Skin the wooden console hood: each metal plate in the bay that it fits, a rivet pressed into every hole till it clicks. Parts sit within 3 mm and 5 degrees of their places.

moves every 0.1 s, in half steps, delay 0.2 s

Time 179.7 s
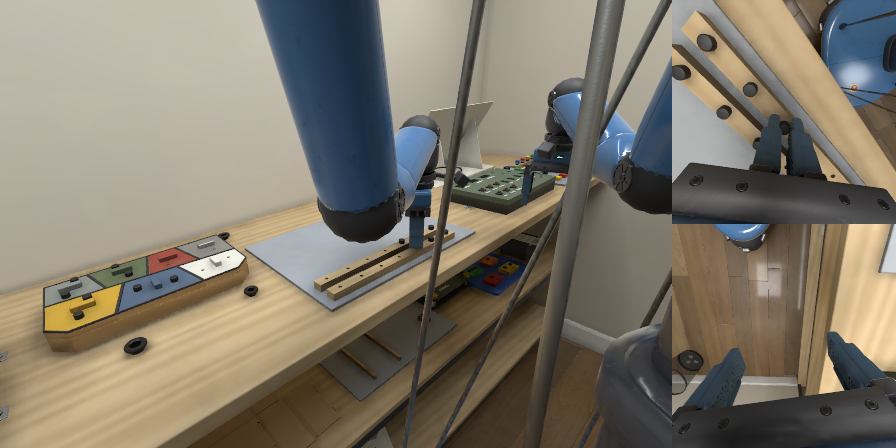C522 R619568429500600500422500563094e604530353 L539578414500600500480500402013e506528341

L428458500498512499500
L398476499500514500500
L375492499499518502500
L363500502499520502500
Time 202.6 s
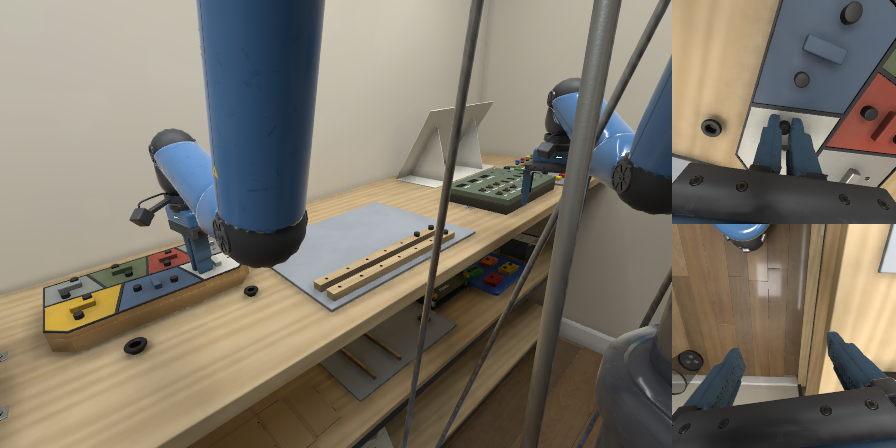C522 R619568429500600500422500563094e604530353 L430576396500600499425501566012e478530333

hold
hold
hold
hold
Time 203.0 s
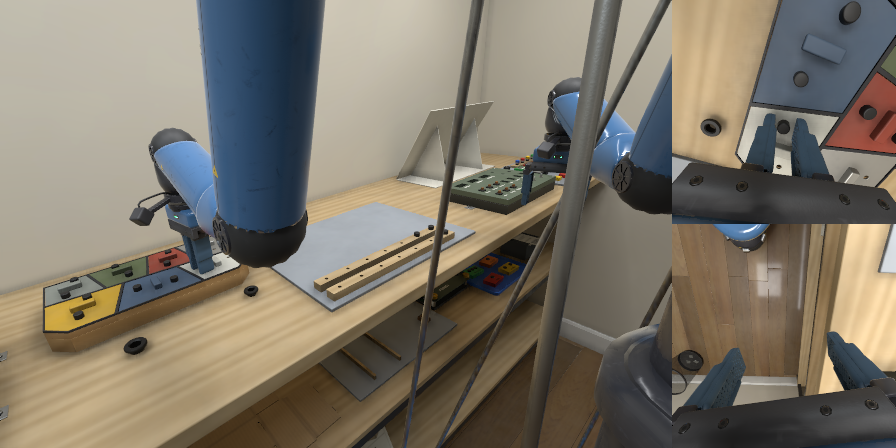C522 R619568429500600500422500563094e604530353 L429576396500600500425500566022e478530333

hold
hold
hold
L500494500
L500486500500500500510
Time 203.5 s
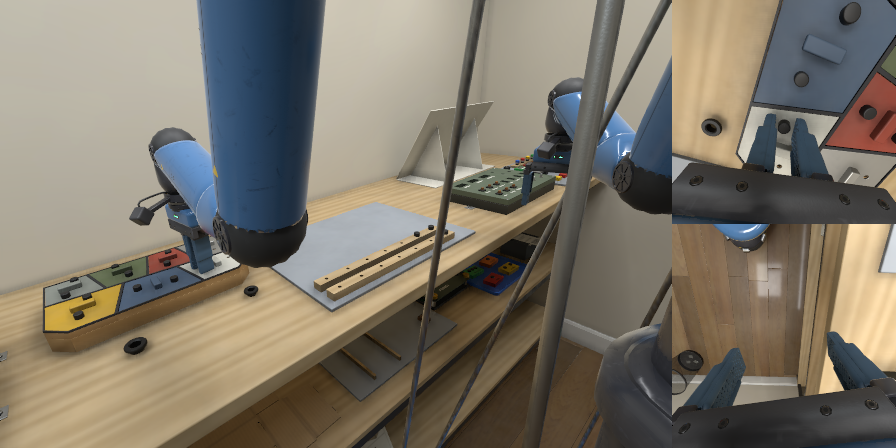C522 R619568429500600500422500563094e604530353 L430576396500600500425500566020e478530333

L508476503
L521474506
L548482513
L577492523
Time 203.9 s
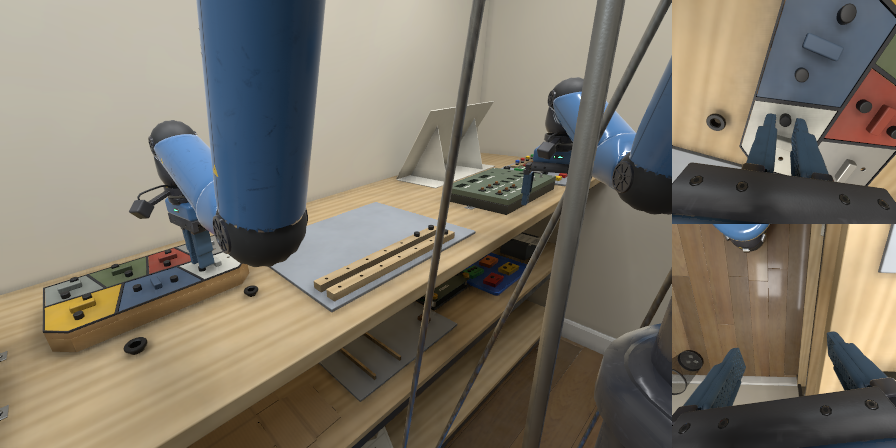C522 R619568429500600500422500563094e604530353 L432572396500600500425500566025e478530334

L604498531
L621500537
L628500540
L630500540
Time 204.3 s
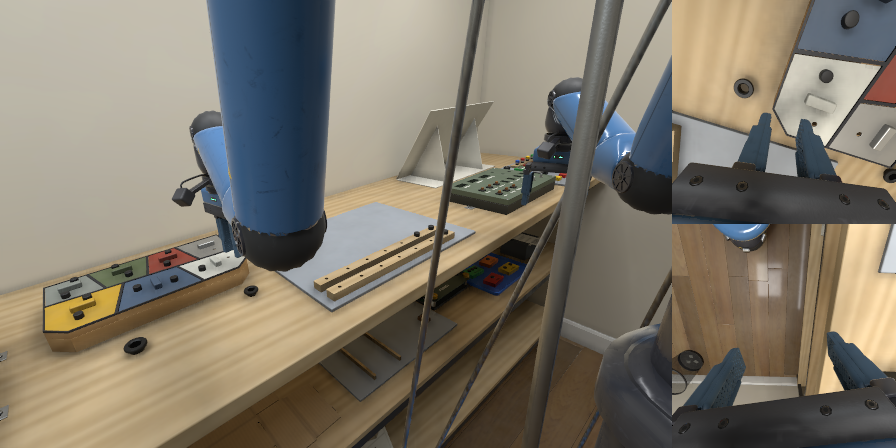C522 R619568429500600500422500563094e604530353 L449571402499600499425500566030e483531332

L631500539
L633500539
L632500541
L631500543
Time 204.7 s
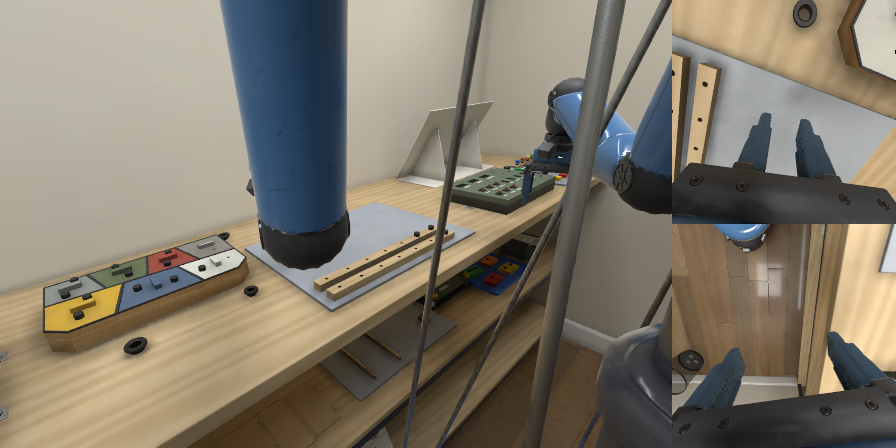C522 R619568429500600500422500563094e604530353 L478571410499600499425500566030e489531333

L632500541
L632500541
L632498541
L629500542
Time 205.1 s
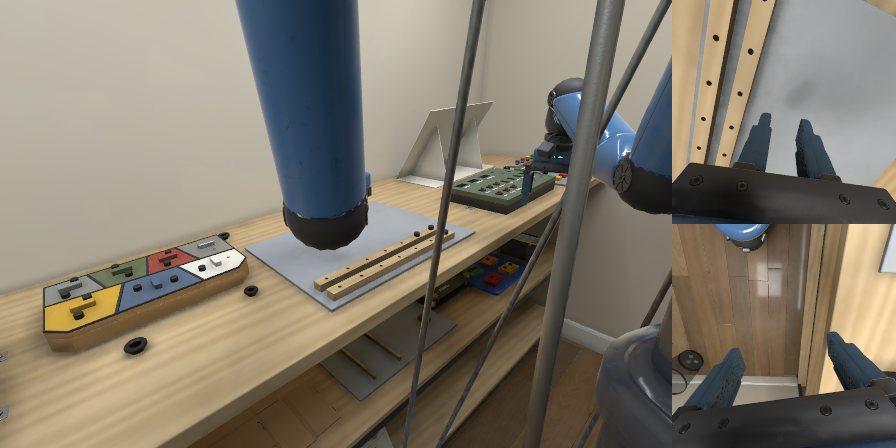C522 R619568429500600500422500563094e604530353 L507571419499600499425500566030e496529340

L622506540
L607512534
L578516524
L550518516
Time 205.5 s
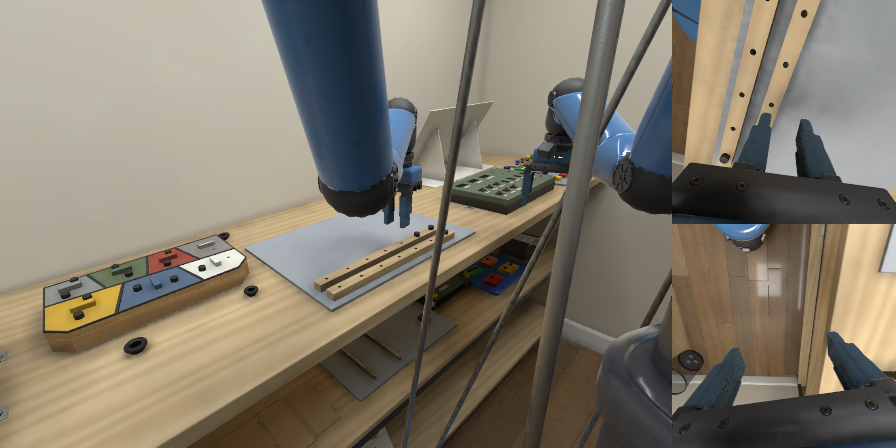C522 R619568429500600500422500563094e604530353 L534572427499600499425500566030e506524352

L524512509
hold
hold
L500500500
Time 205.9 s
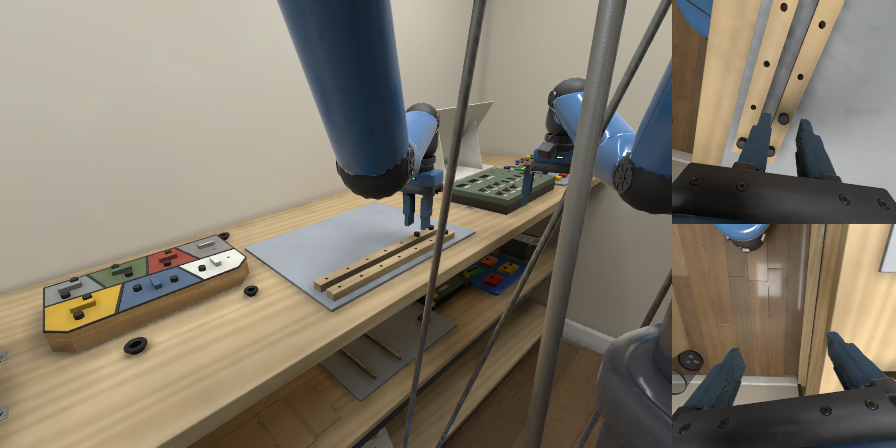C522 R619568429500600500422500563094e604530353 L544575430500600499425500566030e512520357

hold
hold
L500508500
L500518500
L500524500
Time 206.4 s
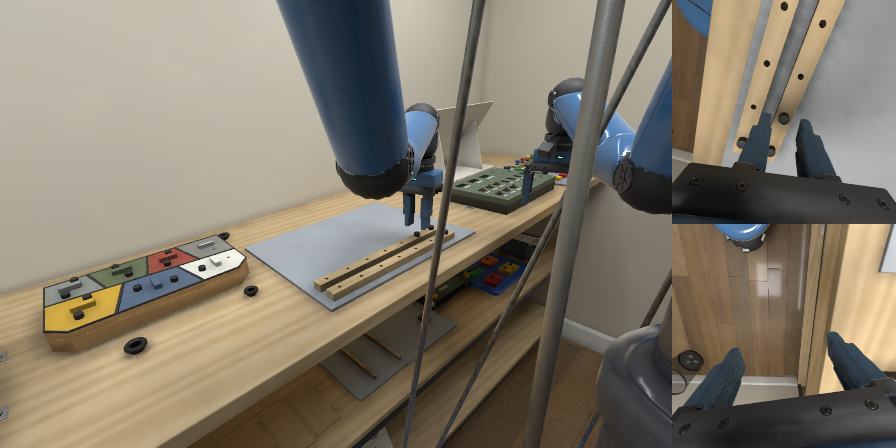C522 R619568429500600500422500563094e604530353 L544575430500600499425500566030e512520357

L500522500500500500470
L500514500
L500506500
hold
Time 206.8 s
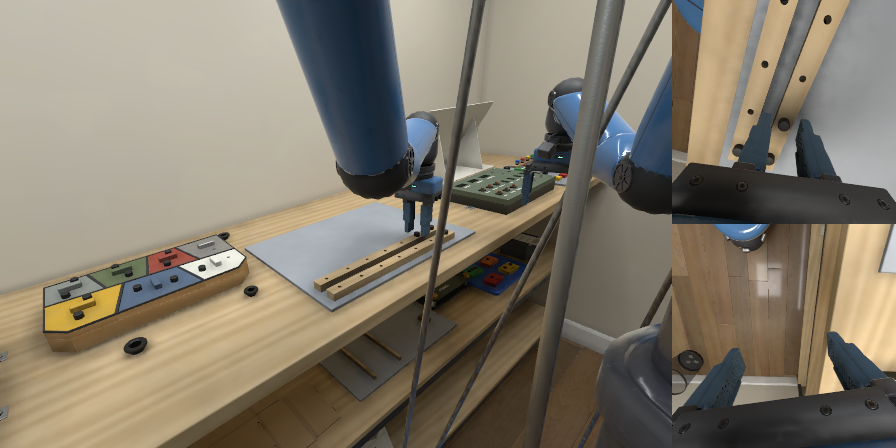C522 R619568429500600500422500563094e604530353 L544580430500600499425500566030e512520357

hold
hold
hold
hold
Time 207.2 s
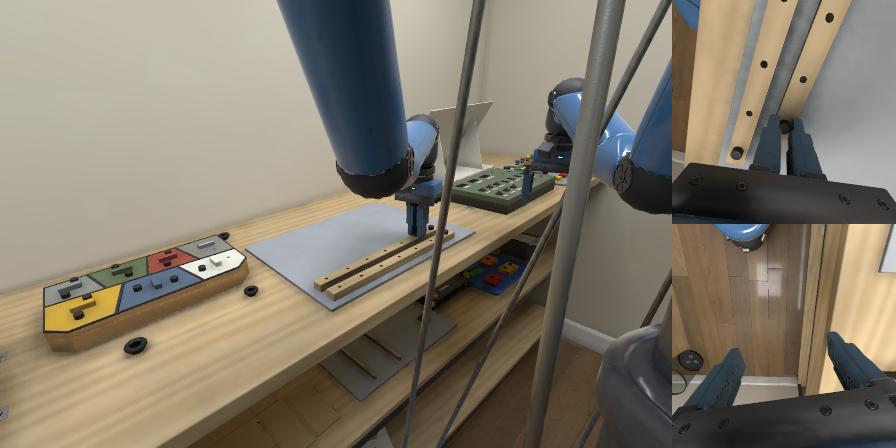C522 R619568429500600500422500563094e604530353 L544580430500600499425500566012e512520357

L501492498
L499482497
L494464498
L484448496
L458448491
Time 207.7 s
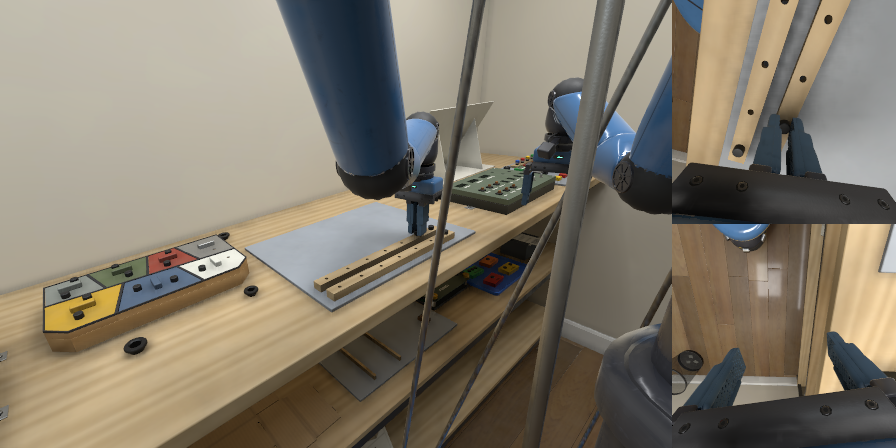C522 R619568429500600500422500563094e604530353 L544579430500600500425500566012e512520357

L429460485
L397478478500500500500
L376492472
L364500470
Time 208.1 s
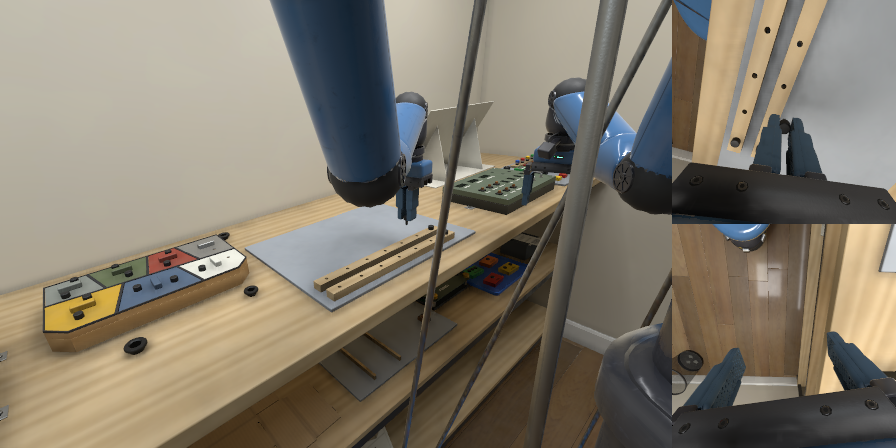C522 R619568429500600500422500563094e604530353 L535568428500600500425500566012e508522354

L360500469
L362500469
L362502469
L360502469
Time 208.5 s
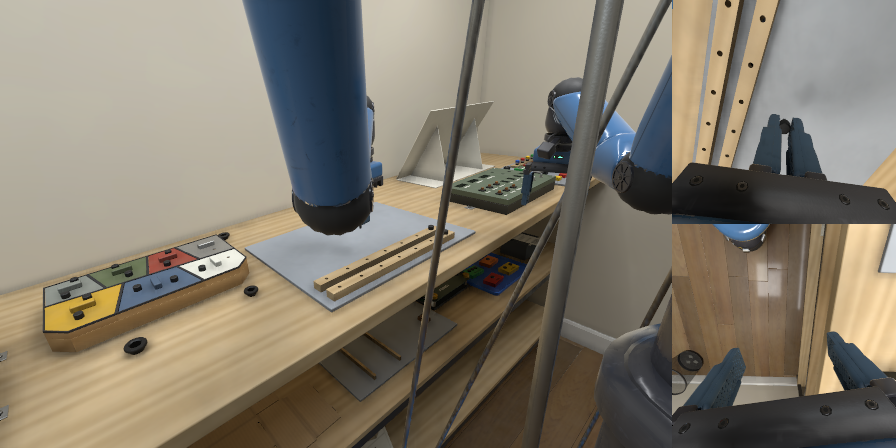C522 R619568429500600500422500563094e604530353 L503567421501600500425501566012e494528343

L360500471
L360500471
L360502469
L366502471
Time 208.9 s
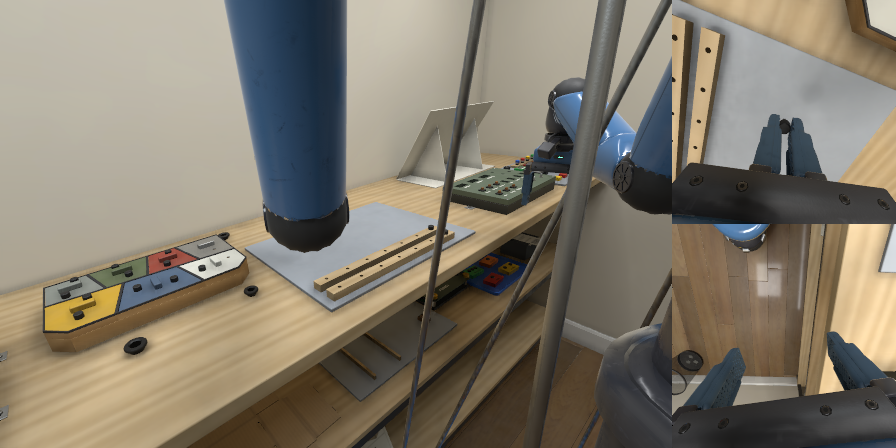C522 R619568429500600500422500563094e604530353 L473567415501600500425501566012e487529339

L377502475
L405506481
L435510485
L465510492
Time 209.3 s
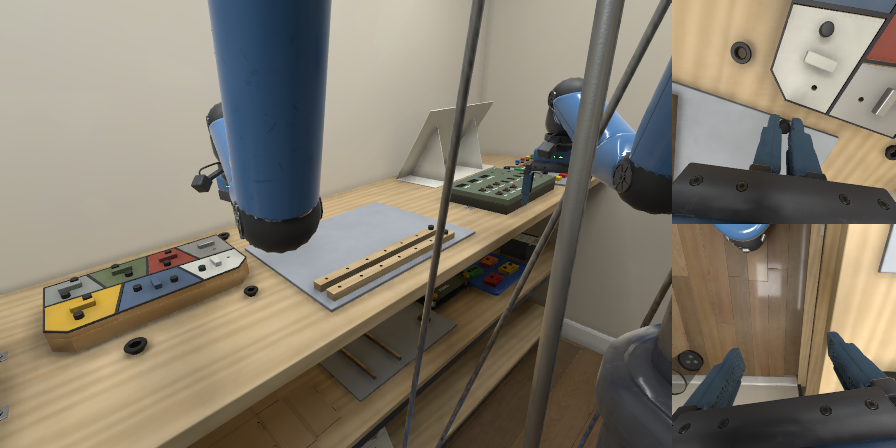C522 R619568429500600500422500563094e604530353 L448568410501600500425501566012e481528340

L486506497
L496500501
hold
hold
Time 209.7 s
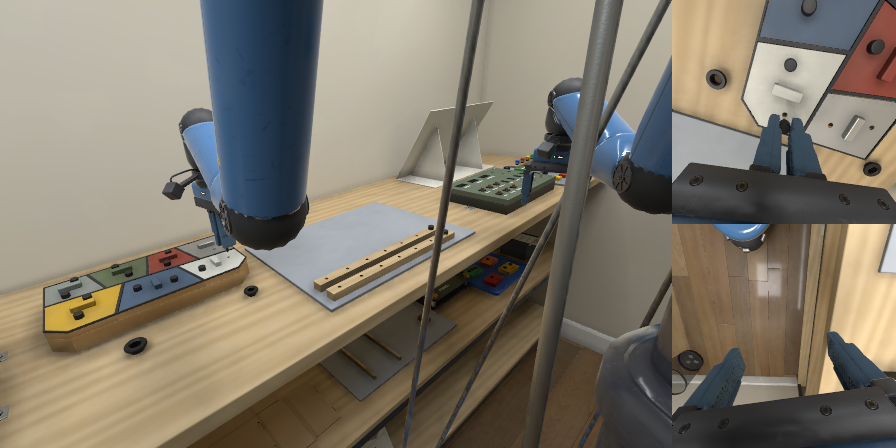C522 R619568429500600500422500563094e604530353 L439569408500600500425500566012e478528340

hold
L500508500
L501516498
L501520498
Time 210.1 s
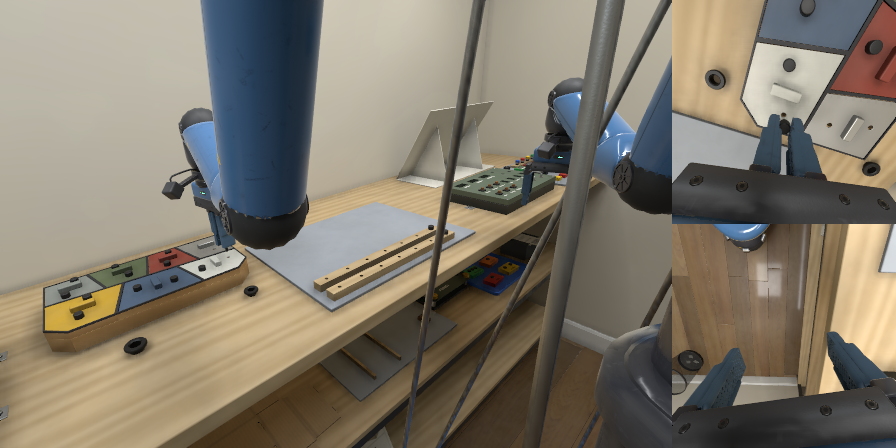C522 R619568429500600500422500563094e604530353 L439570408500600500425500566012e478528341

L500520500
L500524500
L500526500
L500524500
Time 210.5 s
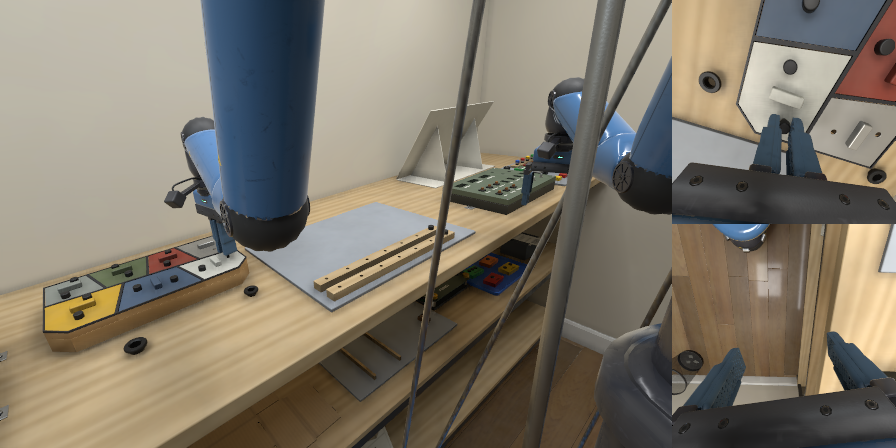C522 R619568429500600500422500563094e604530353 L439574408500600500425500566012e478528340

L500524500
L500526500
L500524500
L500512500
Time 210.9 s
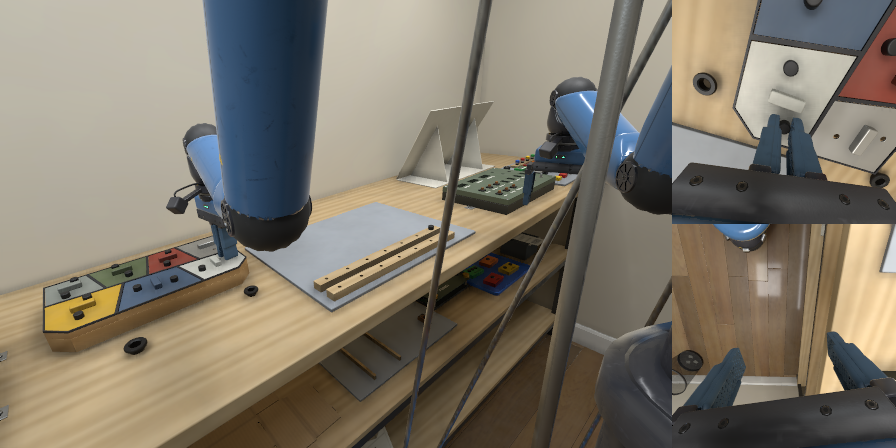C522 R620568428499600500422499563094e604530353 L439576408499600501425499566013e478528340

L501500498
L500498500
hold
hold
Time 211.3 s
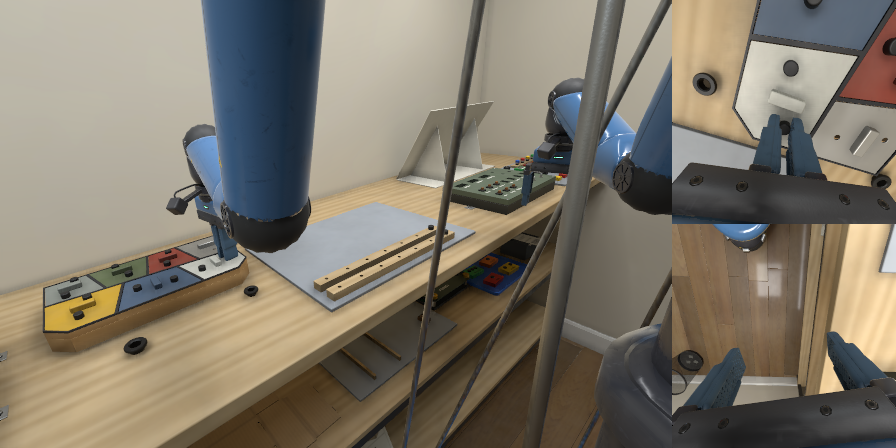C522 R619568429500600500422500563094e604530353 L439576408500600500425500566013e478528339

L500498500500500500510
L500496500500500500508
hold
hold
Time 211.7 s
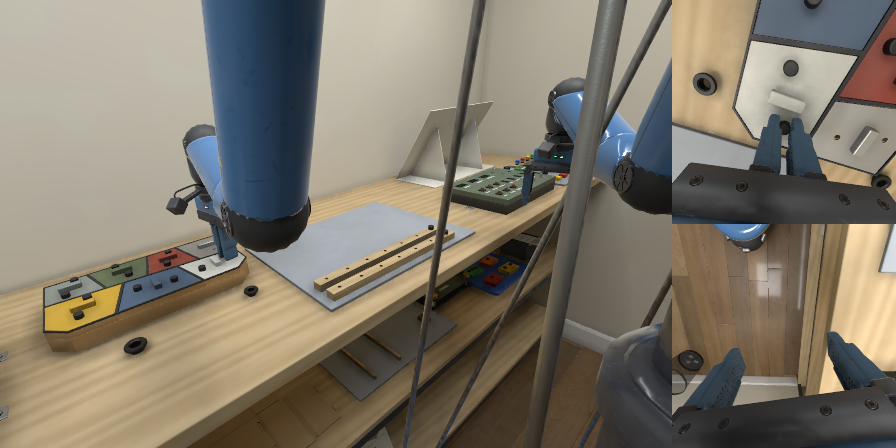C522 R619568429500600500422500563094e604530353 L439576408500600500425500566012e478528340

hold
hold
hold
hold
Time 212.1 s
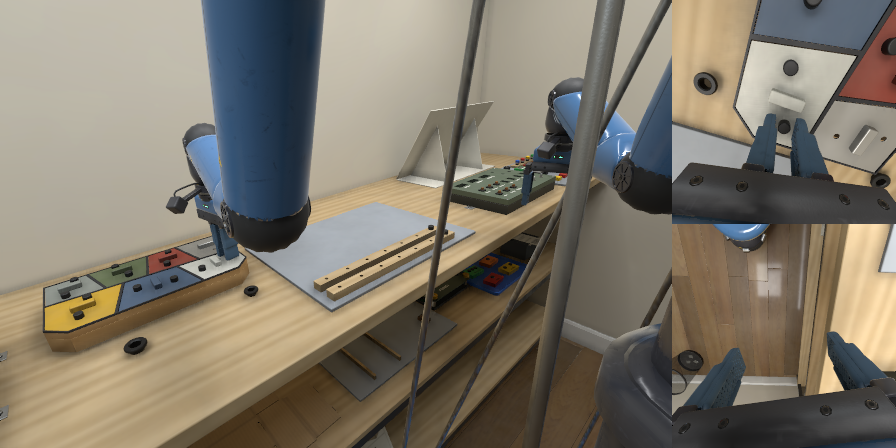C522 R619568429500600500422500563094e604530353 L439576408500600500425500566020e478528339

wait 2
L500492500
L500486500500500500509
L510478502500498500500
L524474504500496500500
L554482509500490500500
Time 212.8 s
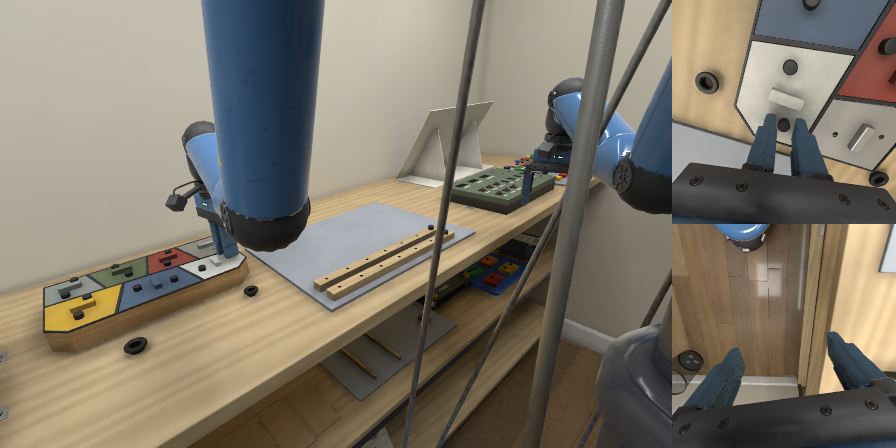C522 R619568429500600500422500563094e604530353 L439575408500600500425500566020e478528340

L586492516500486500500
L611498521500482500500
L629498525500480500500
L637500526501478498500
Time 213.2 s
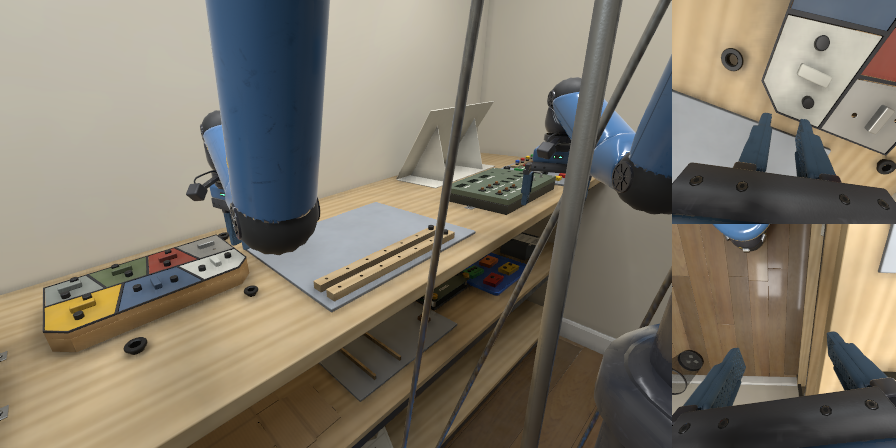C522 R619568429500600500422500563094e604530353 L450571410500600500421500561029e482529339

L637500526501476498500
L637500526501476498500
L639500527501478498500
L639500527501478498500
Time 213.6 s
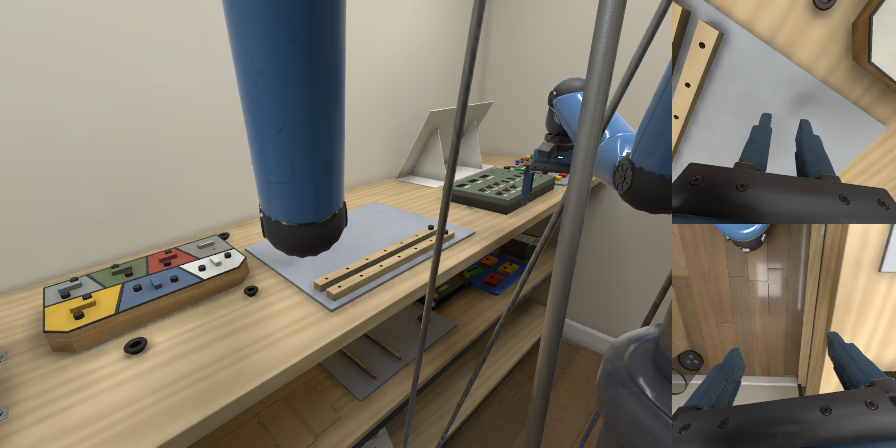C522 R619568429500600500422500563094e604530353 L479571416499600500412499547029e490530338

L639500527499476497500
L638498529499476497500
L638498529501478498500
L639500527501478498500
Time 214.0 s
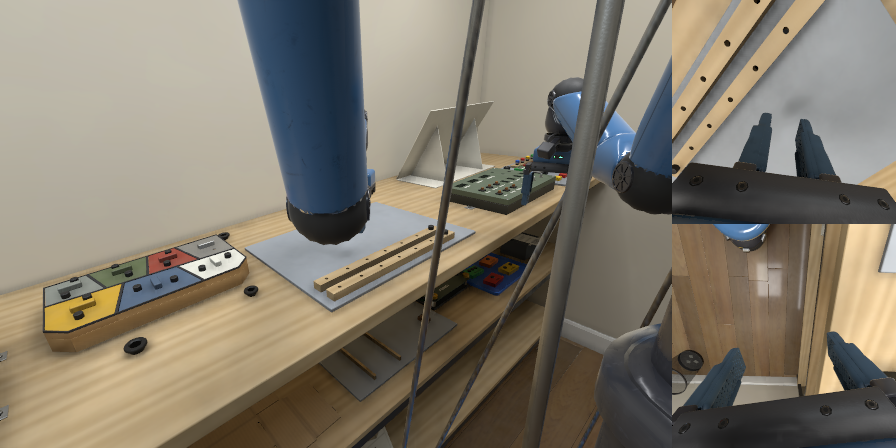C522 R619568429500600500422500563094e604530353 L510571421499600500405500531029e498528344

L637500526501478498500
L629504525501478498500
L616510525501480498500
L587516519501486498500
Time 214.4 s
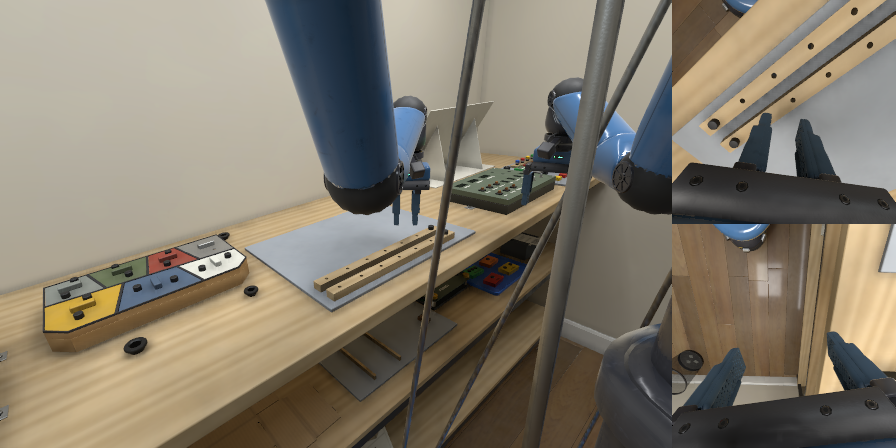C522 R619568429500600500422500563094e604530353 L540571426499600500401500515029e509522353

L555518511501492498500
L528512506501496498500
L509504503
hold
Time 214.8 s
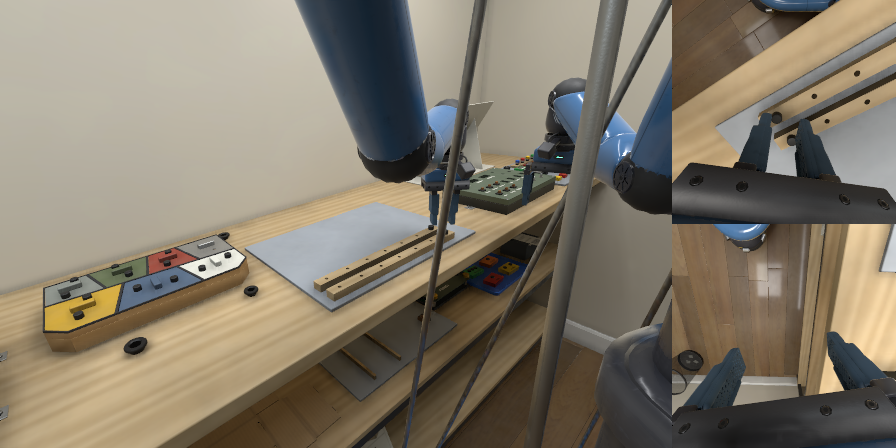C522 R619568429500600500422500563094e604530353 L559575430500600499400500503029e520515361

hold
hold
L500508500
L500518500
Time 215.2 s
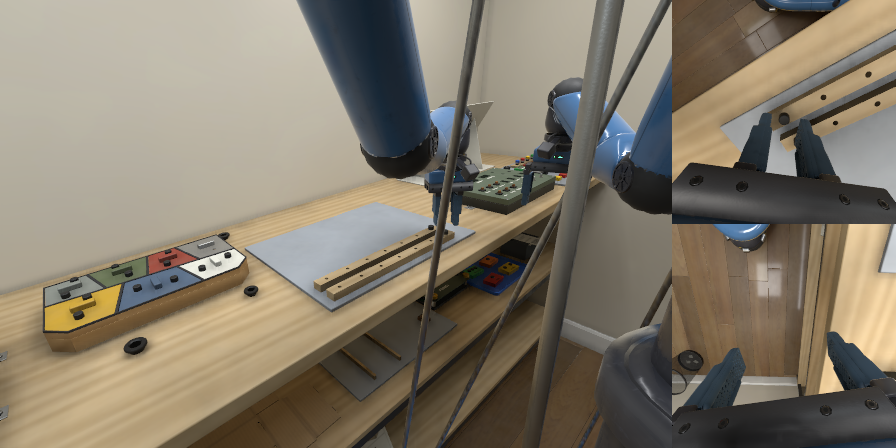C522 R619568429500600500422500563094e604530353 L560575430500600500400500503029e520515361

L500524500
L500522500500500500470
L498514499
hold
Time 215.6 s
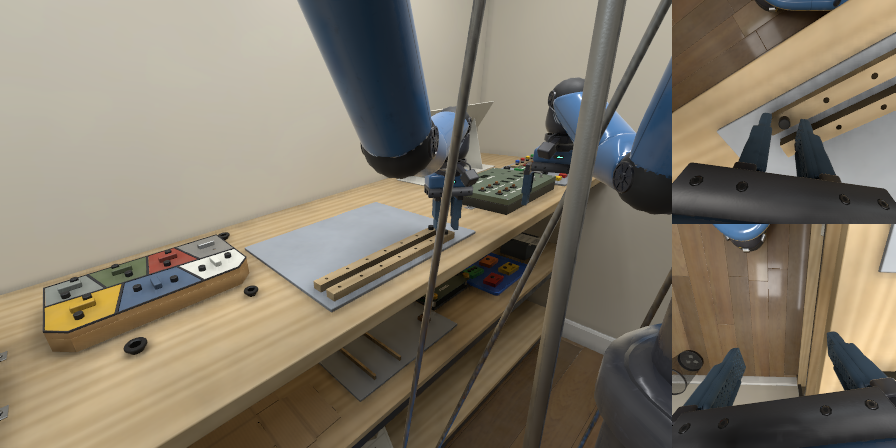C522 R619568429500600500422500563094e604530353 L561579430500600500400500503029e520515362

L500500500
hold
hold
hold
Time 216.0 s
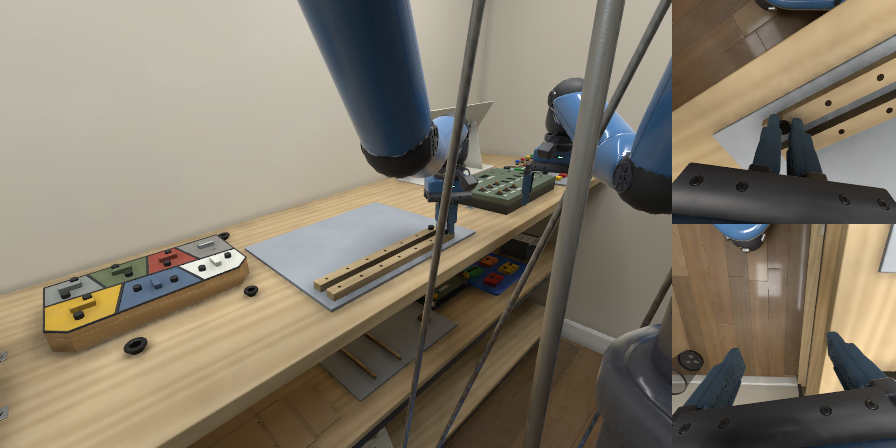C522 R619568429500600500422500563094e604530353 L560580430500600500400500503013e520515362

hold
L500494500
L500484500
L494466500500498500500
L485450499
L463450497500494500500
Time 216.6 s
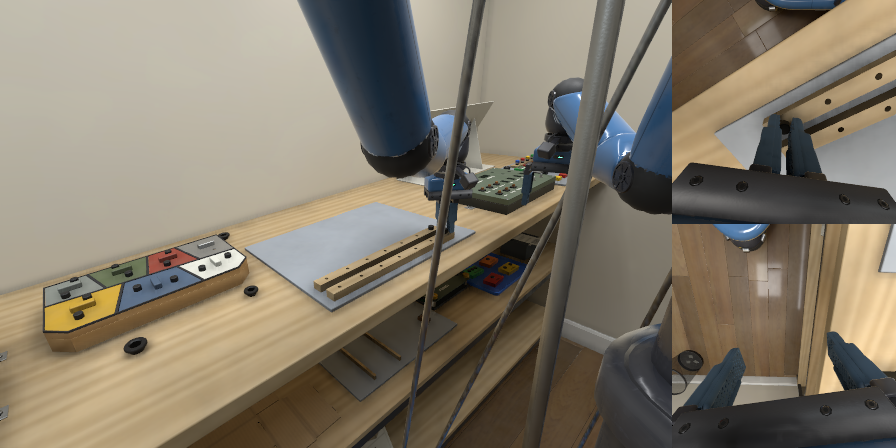C522 R619568429500600500422500563094e604530353 L560579431500600500400500503012e520515362

L436458496500490500500
L405474498499488502500
L382490498499484502500
L368500495500482500500
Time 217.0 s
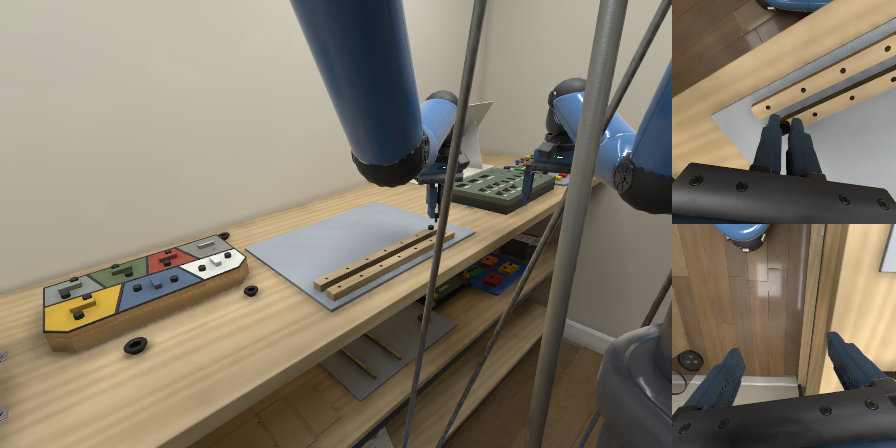C522 R619568429500600500422500563094e604530353 L553569430501600500400501498012e516518359

L366502494500482500500
L363500495499482502500
L363500495499480502500
L365500496499480502500
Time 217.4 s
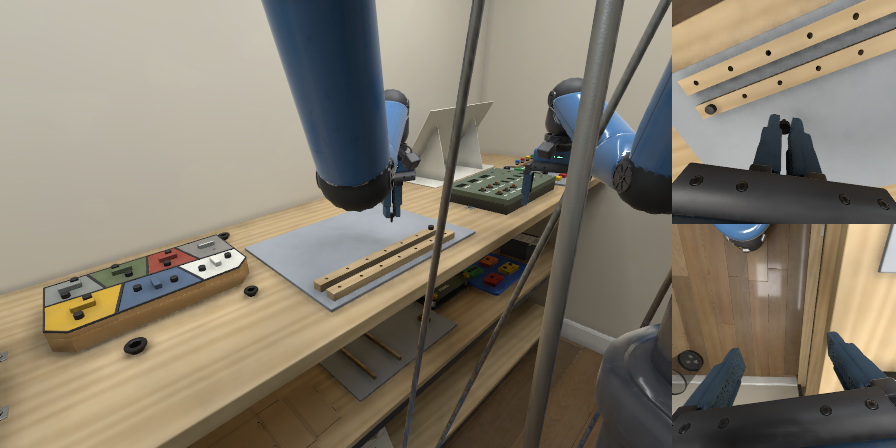C522 R619568429500600500422500563094e604530353 L525567430501600501401501486012e504523354

L365500496499482502500
L363500495499482502500
L363500495499480502500
L365500496499480502500
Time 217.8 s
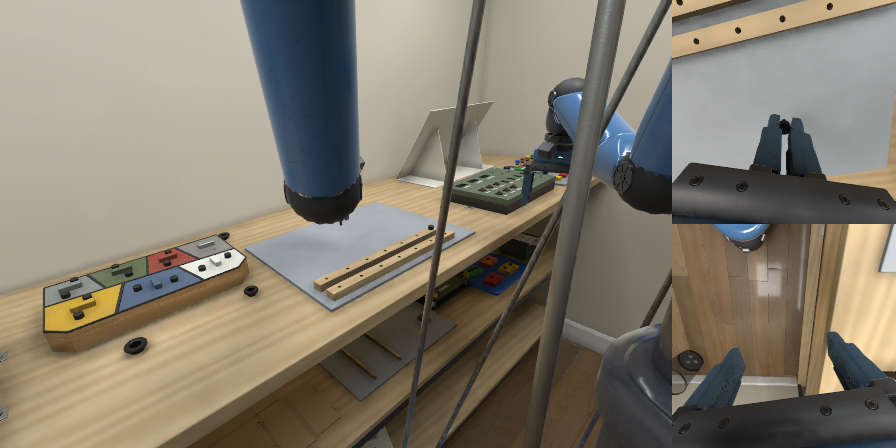C522 R619568429500600500422500563094e604530353 L495567429501600500404501472012e494525351

L365500496499482502500
L365500498500482500500
L363500497502482501500
L363500495501482503500
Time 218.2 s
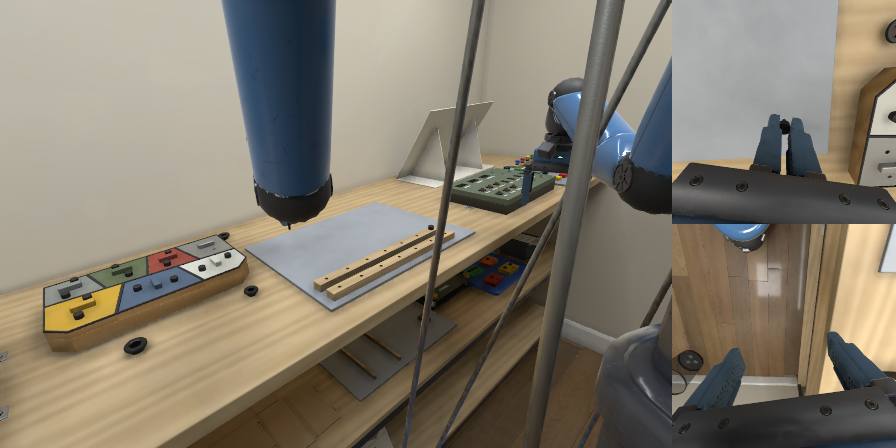C522 R619568429500600500422500563094e604530353 L462568428501600500410500457012e481523353

L365498496499482502500
L374498497499482502500
L388502498501484503500
L415506499501488503500
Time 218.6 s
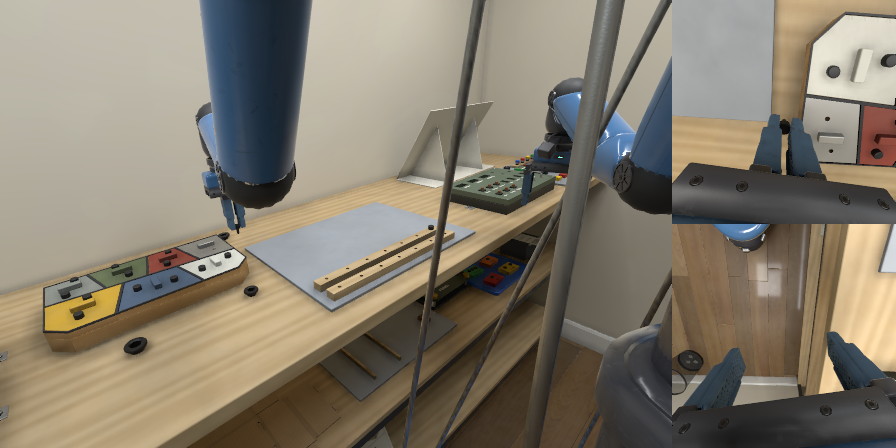C522 R619568429500600500422500563094e604530353 L436568428501600500416501446012e471519357

L445508499500492500500
L475506499
L491502501
hold
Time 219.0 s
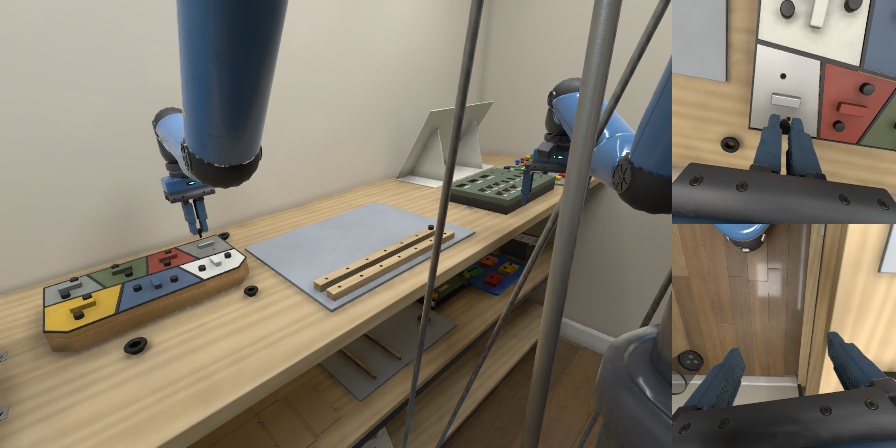C522 R619568429500600500422500563094e604530353 L417569427501600500421500438012e461513361

L500500500
hold
hold
L500506500
L500514500
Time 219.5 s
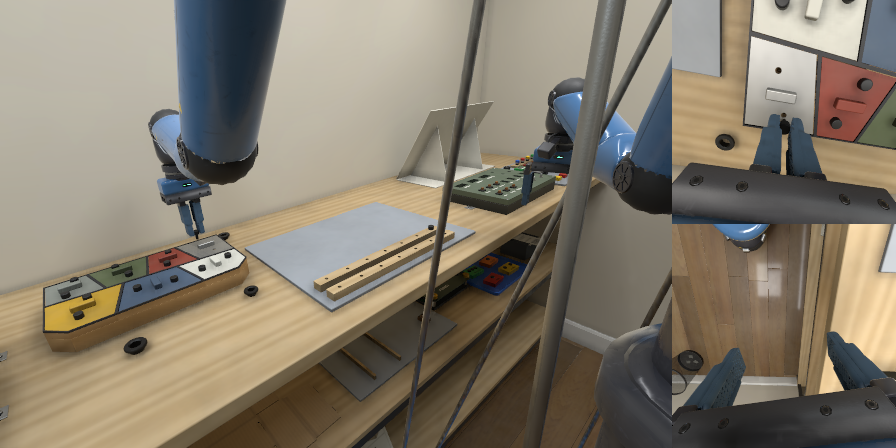C522 R619568429500600500422500563094e604530353 L416570427500600500422500438012e461513361

L502520501
L502522501
L501524498
L500524500
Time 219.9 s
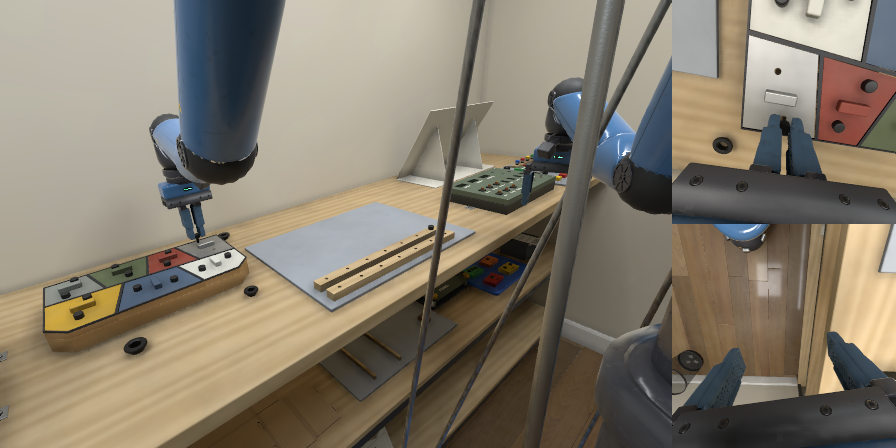C522 R619568429500600500422500563094e604530353 L416572427501600500422500438012e460513361

L500524500
L500524500
L500526500
L500524500
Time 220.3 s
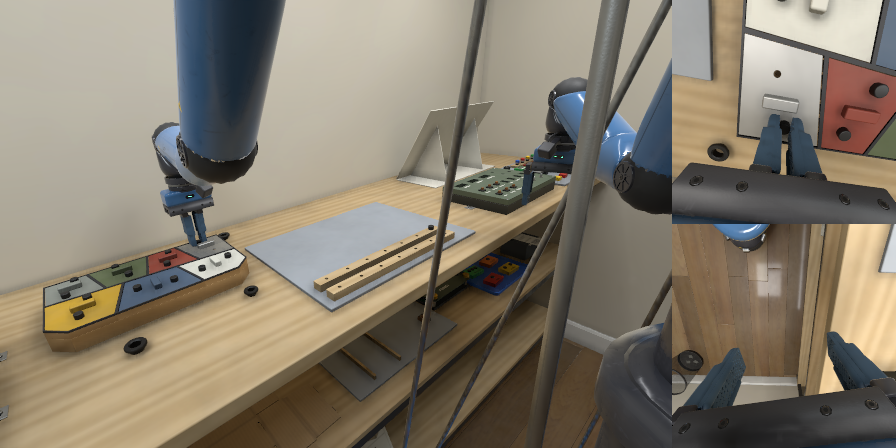C522 R619568428500600500422500563094e604530353 L416576427500600500422500438012e460512362

L500514500498500499500
L501504498
L501500498
hold
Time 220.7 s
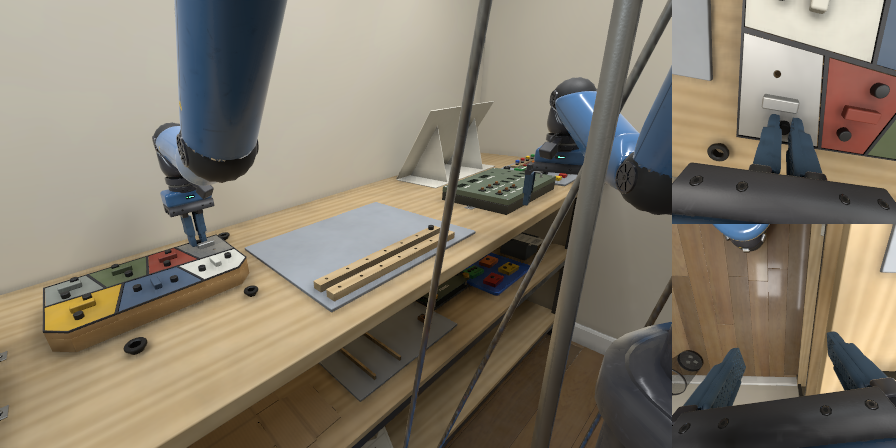C522 R619568428499600500422500563094e604530353 L416576427500600500422500438012e460512362

hold
L500500500500498500510
L500500500500498500508
L500500500500500500500
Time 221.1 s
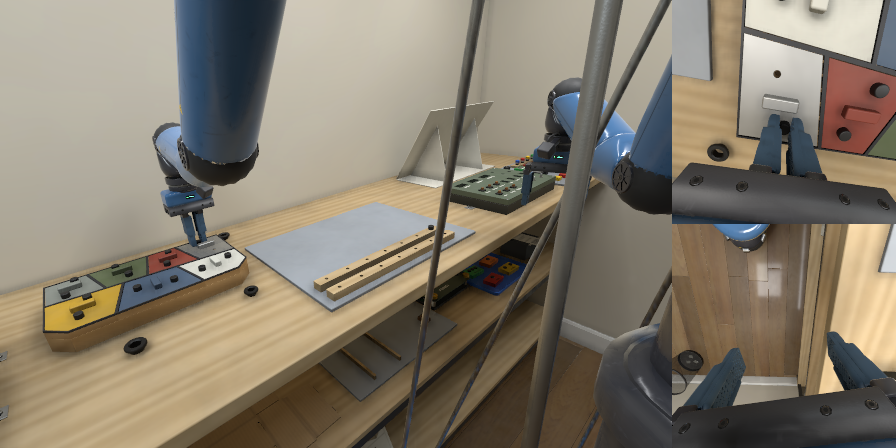C522 R619568429500600500422500563094e604530353 L416576427500600500422500438012e461513361

hold
hold
hold
hold
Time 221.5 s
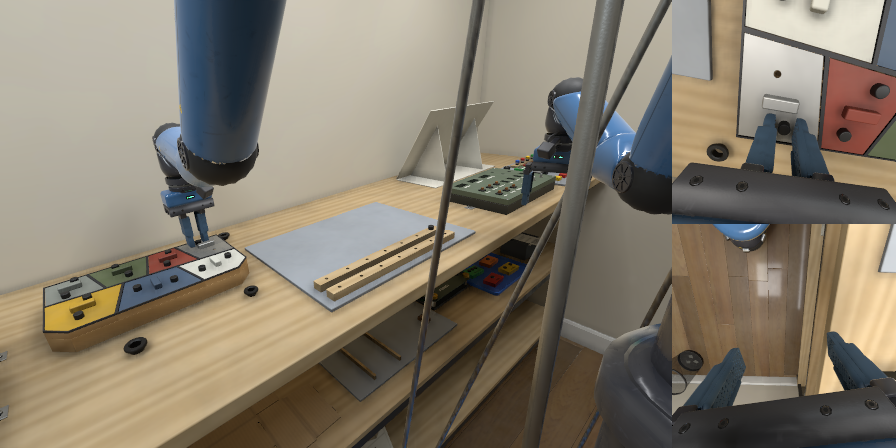C522 R619568429500600500422500563094e604530353 L416576427500600500422500438020e461513361

hold
L500492500
L502484501500500500509
L511478500
L525474501
L554482504
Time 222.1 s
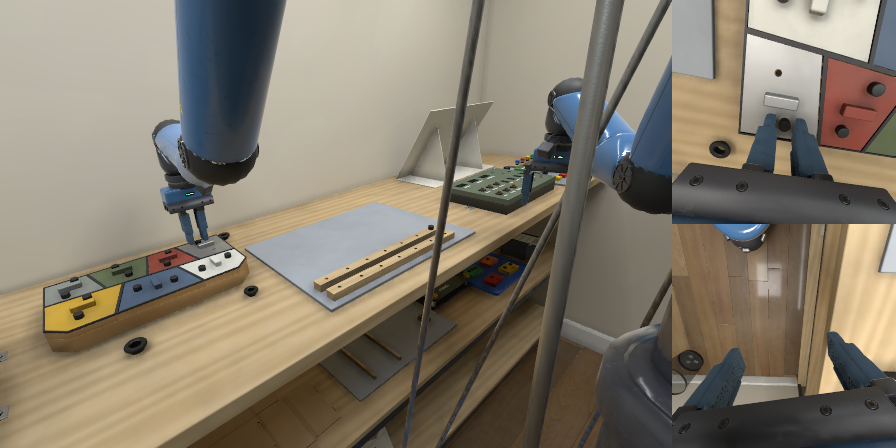C522 R619568429500600500422500563094e604530353 L416574427500600500422500438021e461513361

L585492507
L614498509
L632500511
L638500512
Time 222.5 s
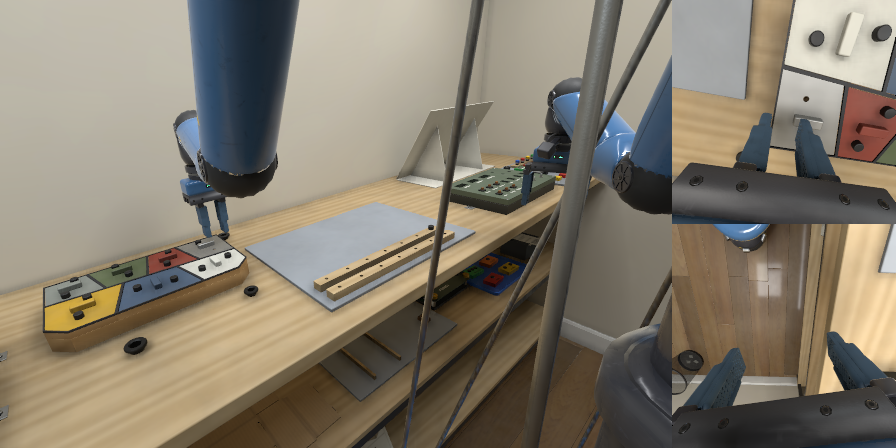C522 R619568429500600500422500563094e604530353 L430571428500600500422500438029e467517359

L638500512
L638500512
L640500512
L639500514
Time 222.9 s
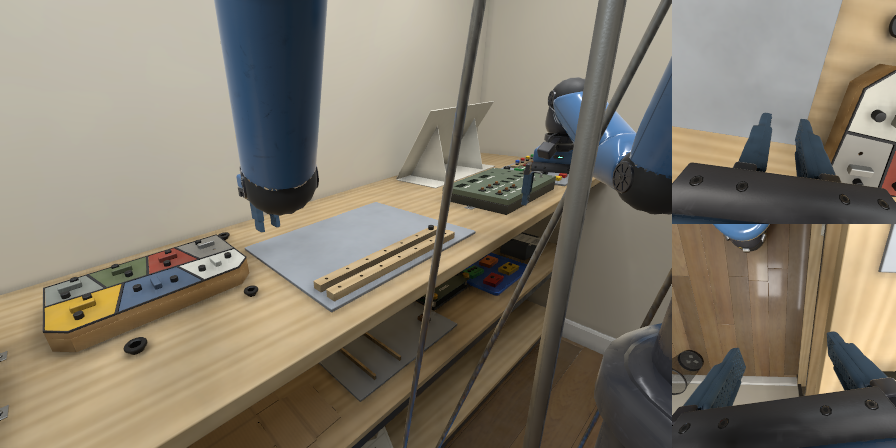C522 R619568429500600500422500563094e604530353 L461571431499600500422500438029e480522355

L639500514
L640500512
L640500512
L640500512
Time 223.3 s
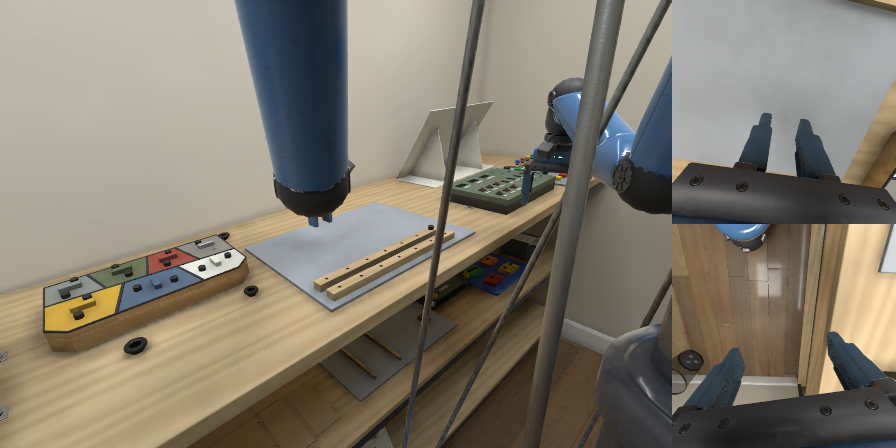C522 R619568429500600500422500563094e604530353 L491571433499600500422499438029e491524354

L639500514
L639500514
L639498514
L631504513
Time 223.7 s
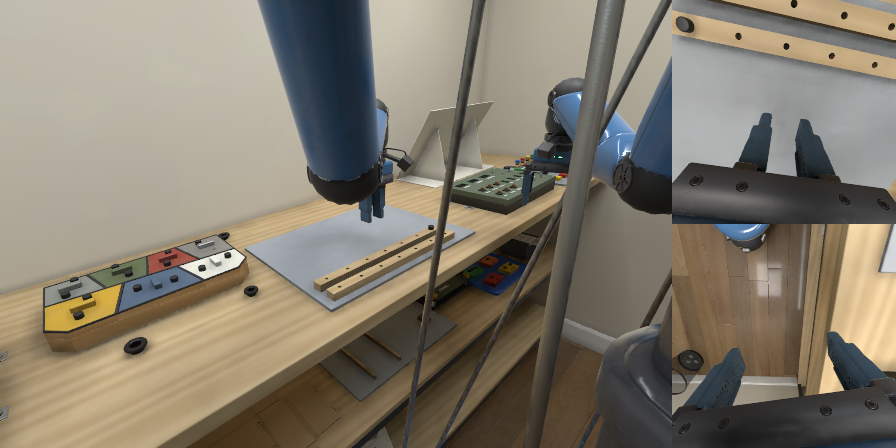C522 R619568429500600500422500563094e604530353 L522571436499600500422499438029e502521358

L615512512
L586516508
L556518505
L526512503
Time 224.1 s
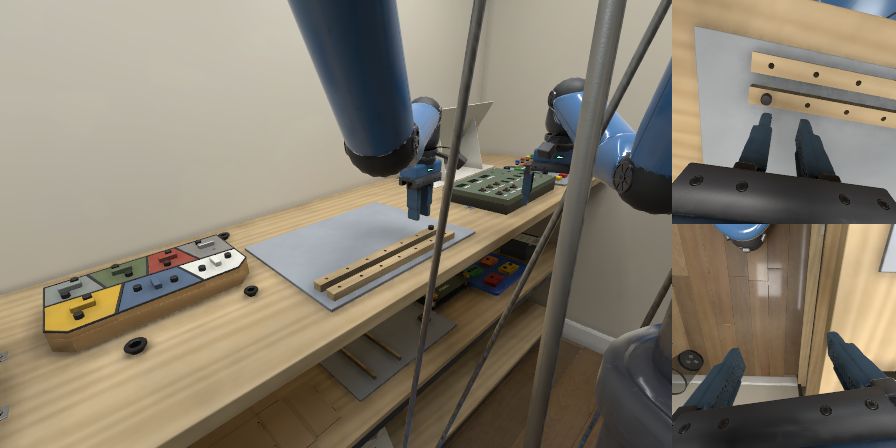C522 R619568429500600500422500563094e604530353 L549573438499600500422499438029e515515364

L508504503
hold
hold
hold
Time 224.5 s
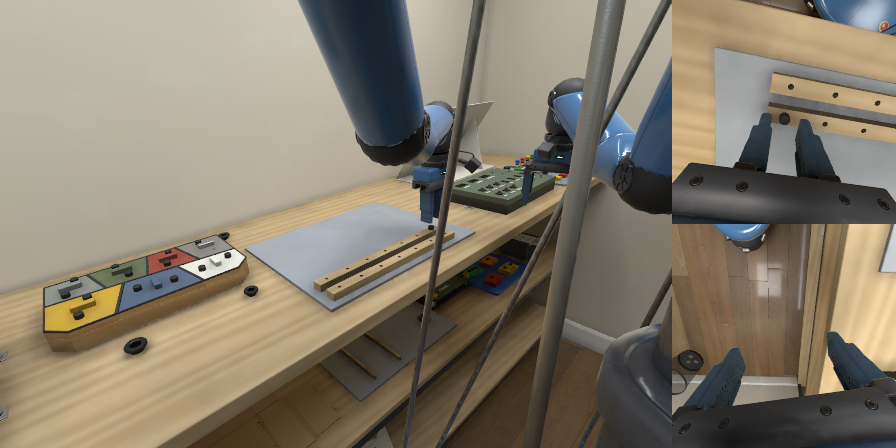C522 R619568429500600500422500563094e604530353 L554575438500600500422500438029e519511367

L500508500
L500518500
L498522499
L498522499500500500470
